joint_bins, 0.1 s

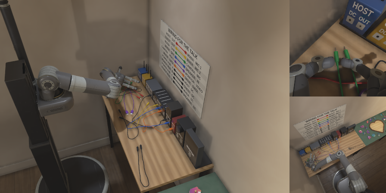R joints 11 112 71 93 35 -71 5, 640 428 21, 67 30 -68, 52 -85 13, 12, tips 0 -19 158, 30 125 157, 0 16 160, -30 125 157. Torso joints 930. Base. Camera 155 -1349 1382, 26 72 -64, 94 -35 -1

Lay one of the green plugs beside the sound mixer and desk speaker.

126 125 125 126 128 130 132 20 128 128 128 128 128 128 128 128 128 128 128 128 127 128 128 128
